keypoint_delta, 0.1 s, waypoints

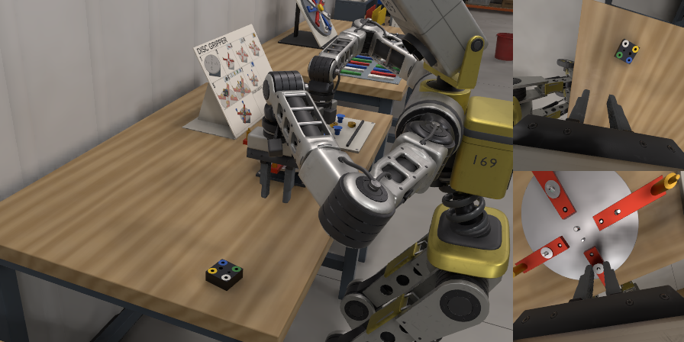R 182 571 1282, 0 100 0, 61 0 79, 18. L 62 498 890, 0 100 0, -93 0 37, 33. Base. Camera 662, 2 45 89, 100 -5 0

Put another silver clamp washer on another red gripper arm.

R500507500511501514489500485 L500500500500500501499501500 B500500500
